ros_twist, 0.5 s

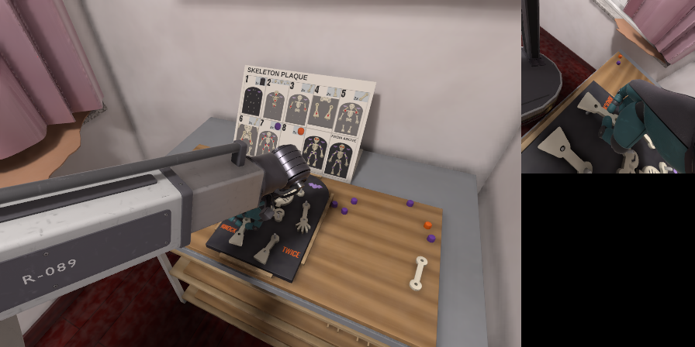R 553 49 815, -3 -5 -100, -41 91 -4, 0, tips 18 36 104, 19 58 104, 7 33 75, -8 29 68, -17 31 60. Base. Camera 297 -323 1382, 49 57 -66, 72 -69 -6

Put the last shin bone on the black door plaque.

twist: {linear: {x: -0.001, y: -0.002, z: -0.013}, angular: {x: 0.01, y: 0.00, z: 0.00}}
gripper: {position: 0.000}
thumb: {thumb_x: 0.000, thumb_y: 0.000, thumb_z: 0.000}
index: {index_x: 0.000, index_y: 0.000, index_z: 0.000}
middle: {middle_x: 0.000, middle_y: 0.000, middle_z: 0.000}
ring: {ring_x: 0.000, ring_y: 0.000, ring_z: 0.000}
little: {little_x: 0.000, little_y: 0.000, little_z: 0.000}
cmd_vel: {linear: {x: 0.000, y: 0.000}, angular: {z: 0.000}}
